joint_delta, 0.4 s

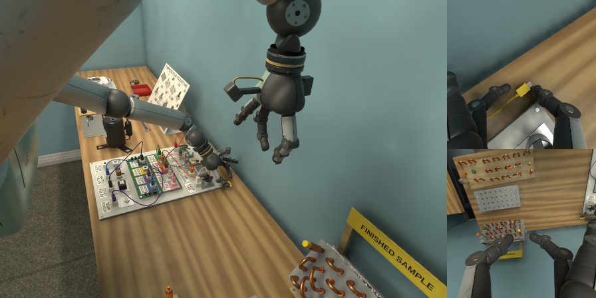R joints 141 20 -126 94 -72 46 65, 539 -144 523, 0 0 -100, 0 100 0, 27, tips 0 -23 145, 23 103 129, 0 21 147, -23 103 129. L joints 45 36 -52 35 -40 7 120, 703 375 29, 52 -35 -78, -60 -80 -4, 36, tips 0 28 145, 23 -103 129, 0 -26 146, -23 -103 129. Torso joints 926. Base. Camera 268 -537 807, 34 78 -53, 92 -38 5

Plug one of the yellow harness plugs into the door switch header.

R499499500499500501500501t500500500i500500500m500500500r500500500 L518468480426508533477499t500500500i500500500m500501499r500500500 B500500500
